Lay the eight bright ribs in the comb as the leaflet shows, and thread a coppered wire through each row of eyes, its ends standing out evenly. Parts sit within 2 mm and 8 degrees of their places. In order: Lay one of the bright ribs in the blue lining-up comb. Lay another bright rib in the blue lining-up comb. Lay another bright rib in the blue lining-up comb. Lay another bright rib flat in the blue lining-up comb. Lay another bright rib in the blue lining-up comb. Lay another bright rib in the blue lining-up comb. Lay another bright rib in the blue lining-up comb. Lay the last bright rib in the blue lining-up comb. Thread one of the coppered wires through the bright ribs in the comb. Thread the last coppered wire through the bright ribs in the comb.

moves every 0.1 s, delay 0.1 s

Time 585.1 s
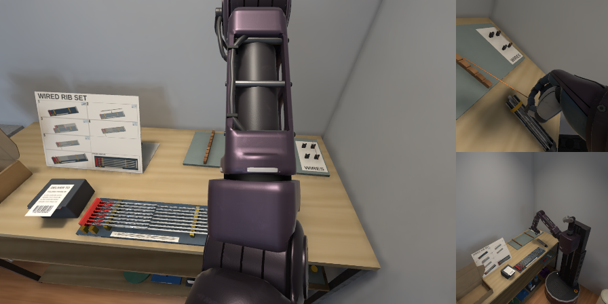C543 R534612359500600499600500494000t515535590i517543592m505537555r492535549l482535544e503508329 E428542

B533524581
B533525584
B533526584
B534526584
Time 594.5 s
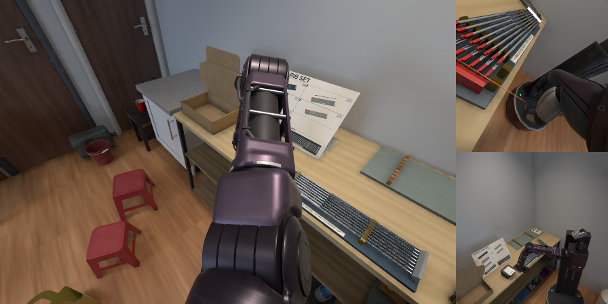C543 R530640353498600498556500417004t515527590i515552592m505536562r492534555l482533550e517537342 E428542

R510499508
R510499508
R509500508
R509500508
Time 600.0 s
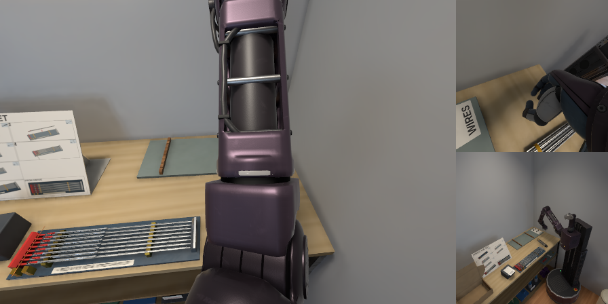C543 R536606355508596528557518420004t515527590i515552592m505536562r492534555l482533550e506504326 E428542

hold
hold
hold
R502502508498494500500
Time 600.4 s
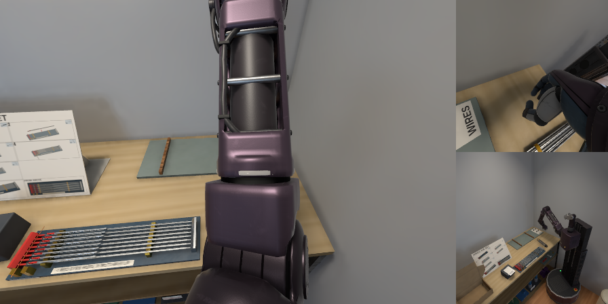C543 R536606355508596528557518420004t515527590i515552592m505536562r492534555l482533550e506504326 E428542

R504504516496489499500
R506506523495484499500
R507507525495483499500
R507507526495482499500
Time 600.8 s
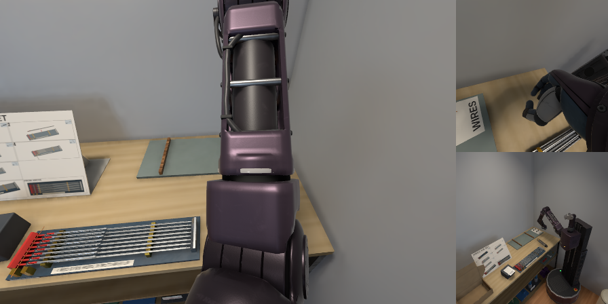C543 R538608362505597523570513429004t515527590i515552592m505536562r492534555l482533550e509509330 E428542

R507507526495482499500
R507507526495482499500
R508507526494482499500
R508507526494482499500
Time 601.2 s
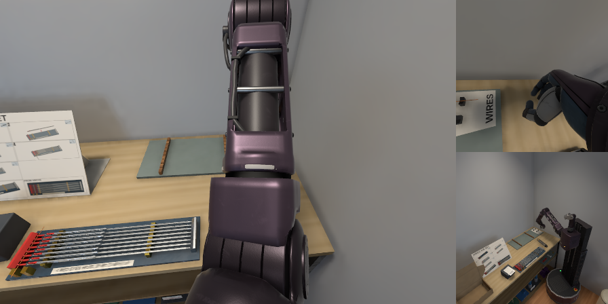C543 R541611372501599516585507448004t515527590i515552592m505536562r492534555l482533550e512516334 E428542

R507507526495482499500
R507507526495482499500
R507507526495482498500
R507509527495482499500
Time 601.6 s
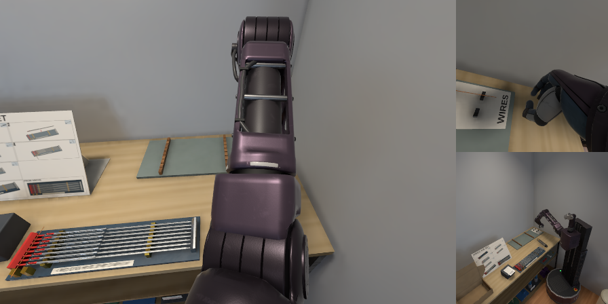C543 R545614383499600507595503470004t515527590i515552592m505536562r492534555l482533550e516524338 E428542

R508512527495483499500
R508516524497486499500
R508519518498490499500
R506517512
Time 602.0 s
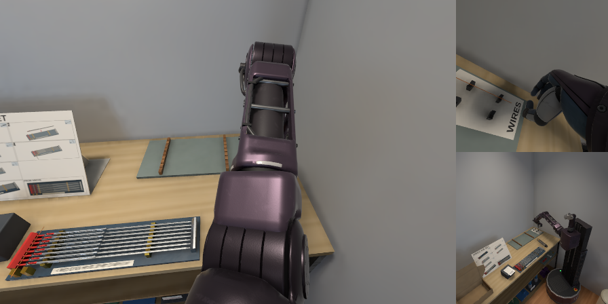C543 R548619393500600500600500491004t515527590i515552592m505536562r492534555l482533550e519535341 E428542

R504513506
R502507502
hold
hold
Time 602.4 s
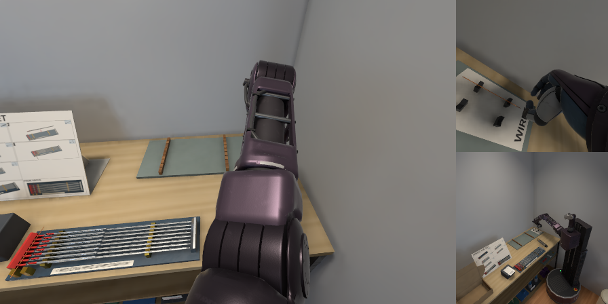C543 R550624396500600500600500494004t515527590i515552592m505536562r492534555l482533550e521540342 E428542

hold
hold
R500507499
R500515498
R500522498
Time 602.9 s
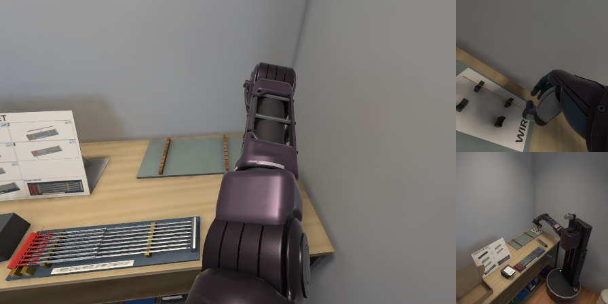C543 R550627396500600500600500494004t515527590i515552592m505536562r492534555l482533550e522542342 E428542

R500523498
R499521499
R499516499
R500511499
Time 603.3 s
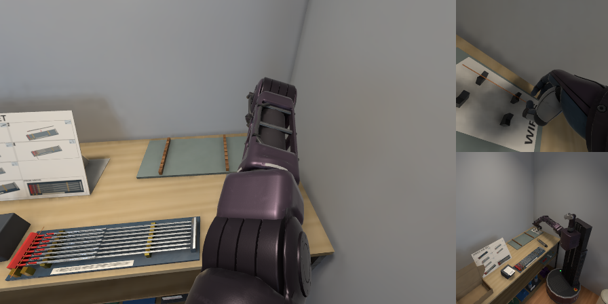C543 R550636396500600500600500493004t515527590i515552592m505536562r492534555l482533550e524550342 E428542

R500508498
R500505498
hold
hold
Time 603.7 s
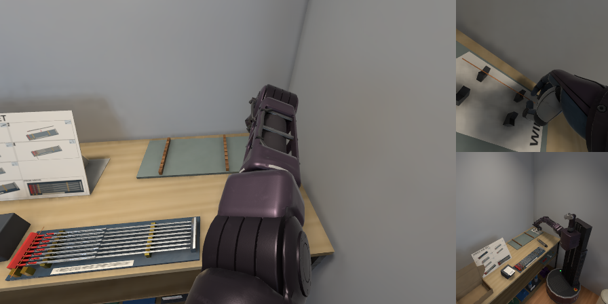C543 R550638396500600500600500494004t515527590i515552592m505536562r492534555l482533550e525553342 E428542

hold
hold
hold
R499499498
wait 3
Rt500504500i501495500
hold
hold
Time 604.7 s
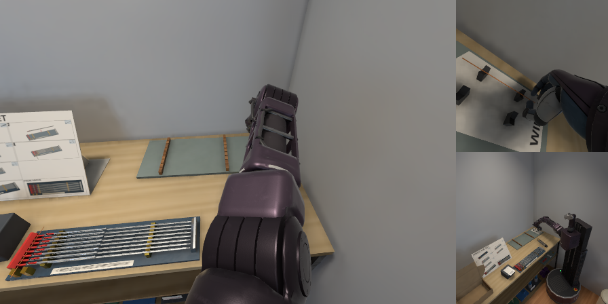C543 R550638396500600500600500494001t515529590i515550592m505536562r492534555l482533550e525552342 E428542

Rt500503500i500495500
Ri500495500
Rt499502501i500495500
Rt500503500
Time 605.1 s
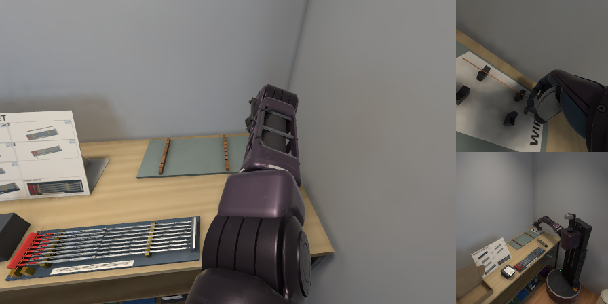C543 R550638396500600500600500494000t515532590i516544592m505537562r492534555l482533550e525552342 E428542

Rt500504500
Rt500500499i500498499
Rt501502498i501495497m500500498r500500499l500500499
Rm500500497r500500497l500500498
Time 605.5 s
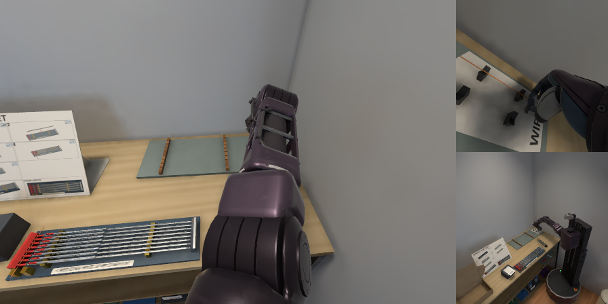C543 R550638396500600500600500494000t514534591i516543592m505537562r492534555l482533550e525552342 E428542

Rt501504498
Rm500500497l500500498
Rm500500497r500500498l500500498
Rr500500498
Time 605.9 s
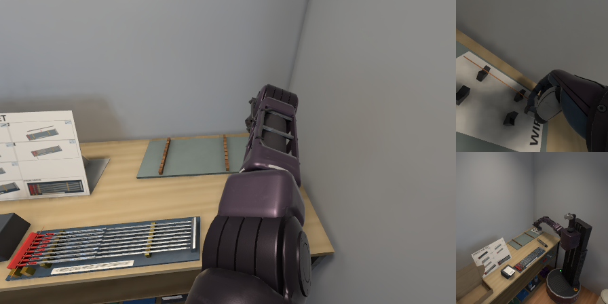C543 R550638396500600500600500494000t515533590i516542592m505537558r492534552l482533547e525552342 E428542

Rm500500497r500500498l500500498
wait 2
R499496499r499501499l500501499
R499491499
R499484498
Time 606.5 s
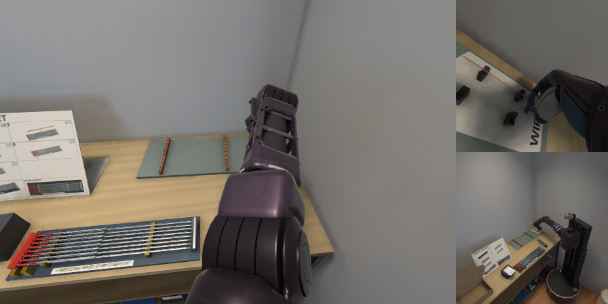C543 R550637396500600500600500493000t515533590i516542592m506537555r492534550l482534545e524551342 E428542

R499478498
R498473494
R497470489
R495471478
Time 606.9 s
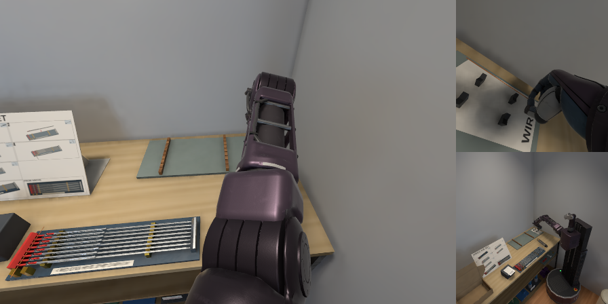C543 R549629394500600500600500494000t515533590i516542592m506537555r491535549l482534545e520540342 E428542

R492475465
R491479455e479456488
R490481451
R490483453
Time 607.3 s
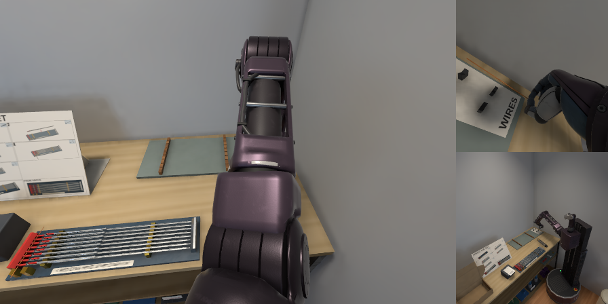C543 R546619381500600501600500494000t515533590i516542592m506537555r491535549l482534545e512522337 E428542

R490486457
R491488463
R493491470
R494493477
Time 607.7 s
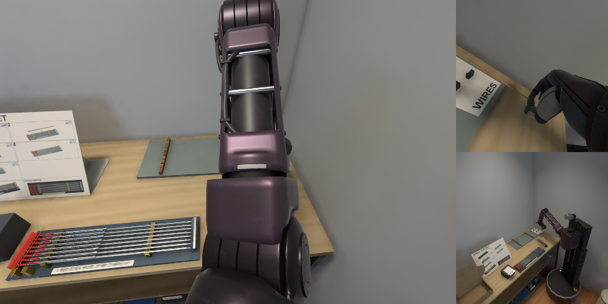C543 R543614365500600501600500494000t515533590i516542592m506537555r491535549l482534545e505512332 E428542

R496495484
R497496490
R499498495
hold
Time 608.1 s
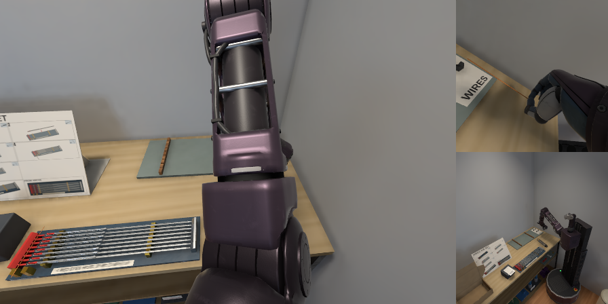C543 R541612359500600500600500494000t515533590i516542592m506537555r491535549l482534545e503509330 E428542

hold
R499500499
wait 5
R500500500
hold
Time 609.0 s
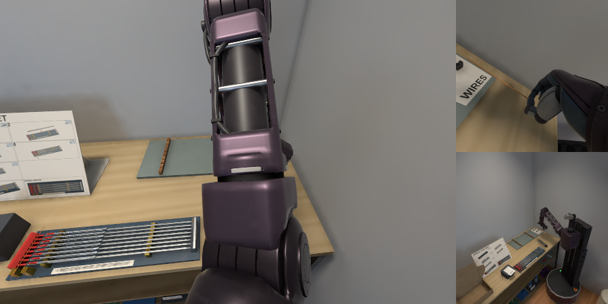C543 R541612359500600500600500494000t515533590i516542592m506537555r491535549l482534545e503510330 E428542

hold
hold
B501501502
B504502509
B508505519
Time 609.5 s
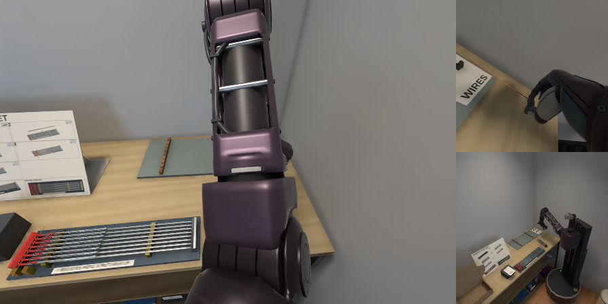C543 R541612359500600500600500494000t515533590i516542592m506537555r491535549l482534545e502510330 E428542

B512508530
B516512540
B520515549
B524517558
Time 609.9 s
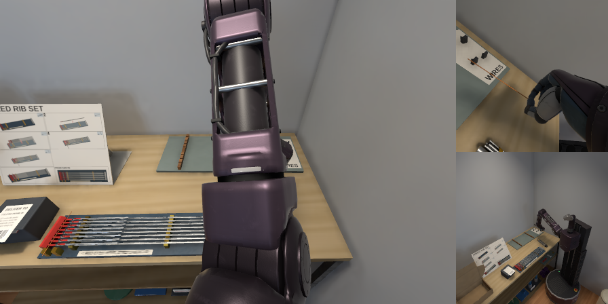C543 R541612359500600500600500494000t515533590i516542592m506537555r491535549l482534545e502510330 E428542

B526519565
B528521571
B530523576
B532524579
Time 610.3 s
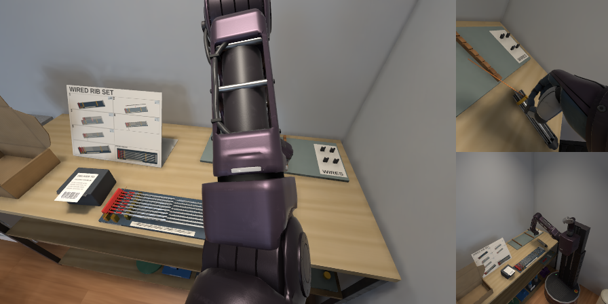C543 R541612359500600500600500494000t515533590i516542592m506537555r491535549l482534545e503510330 E428542

B533525582
B534526585
B533525584
B533525584
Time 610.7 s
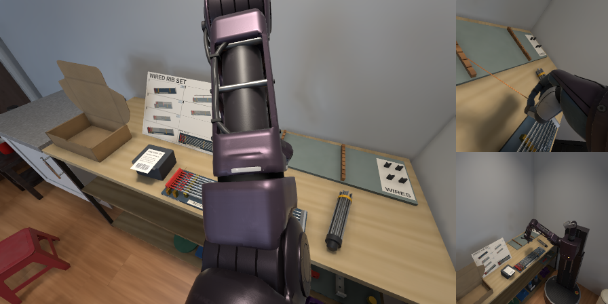C543 R542612359500600500600500494000t515533590i516542592m506537555r491535549l482534545e503510330 E428542

B531524580
B530523576
B528521571
B526519565
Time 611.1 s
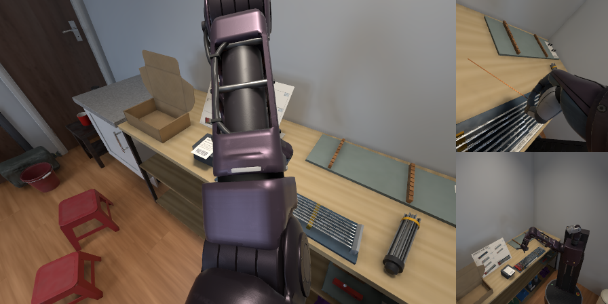C543 R542612359500600500600500494000t515533590i516542592m506537555r491535549l482534545e503510330 E428542

B523517557
B520514549
B516511540
B512508529
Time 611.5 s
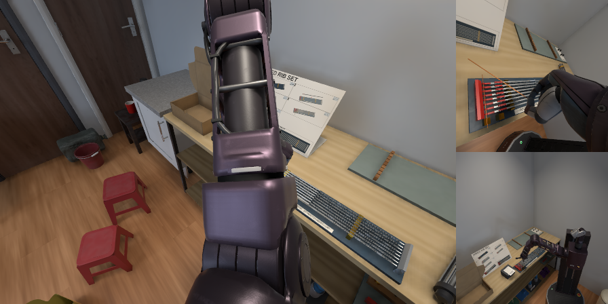C543 R542612359500600500600500494000t515533590i516542592m506537555r491535549l482534545e504510331 E428542

B508506519
hold
hold
hold
